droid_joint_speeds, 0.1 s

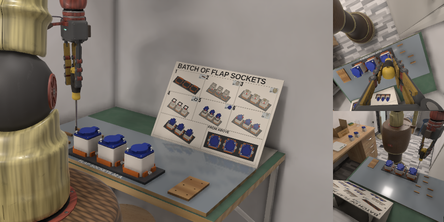R joints -39 18 23 85 0 54 59, 508 382 258, 0 0 -100, 35 94 0, 31. Torso joints 280. Camera -309 -507 559, 79 53 -31, 57 -82 5

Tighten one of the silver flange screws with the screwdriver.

[-0.01, 0.00, 0.00, -0.01, -0.01, 0.02, -2.01, 0.84, 0.000]
